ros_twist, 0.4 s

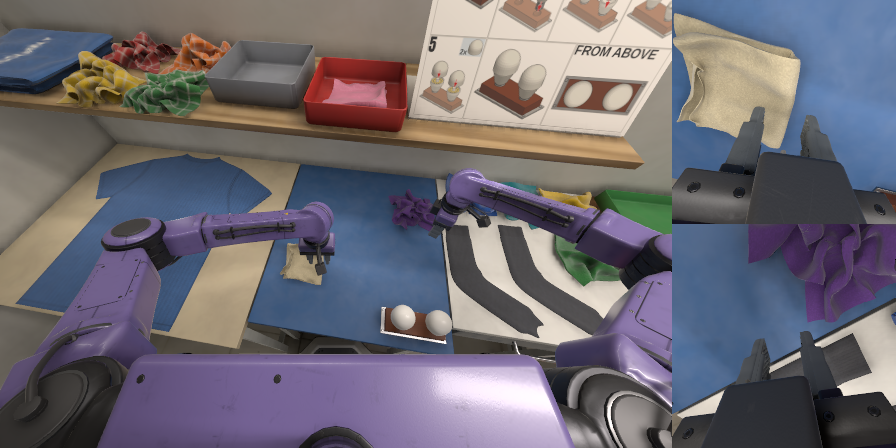R 502 -327 67, 0 0 -100, 86 -51 0, 34. L 403 52 53, -1 1 -100, -2 -100 -1, 40. Base. Head 0 57. Camera 120 0 696, 54 0 -84, 0 -100 0

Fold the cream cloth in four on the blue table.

right_twist: {linear: {x: 0.000, y: 0.000, z: 0.000}, angular: {x: 0.00, y: 0.00, z: 0.00}}
right_gripper: {position: 0.034}
left_twist: {linear: {x: 0.000, y: 0.008, z: -0.055}, angular: {x: 0.13, y: -0.03, z: -0.05}}
left_gripper: {position: 0.040}
cmd_vel: {linear: {x: 0.000, y: 0.000}, angular: {z: 0.000}}
head: {pan: 0.00, tilt: 0.00}
